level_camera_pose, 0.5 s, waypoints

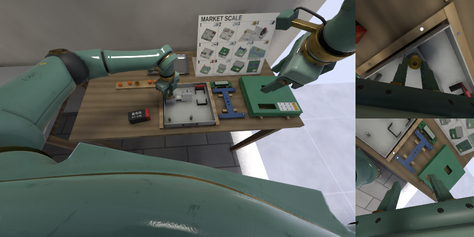R 273 256 256, 6 94 34, 50 -32 80, 62. L -47 500 387, -1 100 0, 67 1 74, 27. Base. Camera 566, 0 89 45, 100 0 0
R568564314506594534550468580062 L488625347499600500567501574027 B500500500

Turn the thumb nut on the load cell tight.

R568564314505594533550469581062 L488625347499600500596501472016
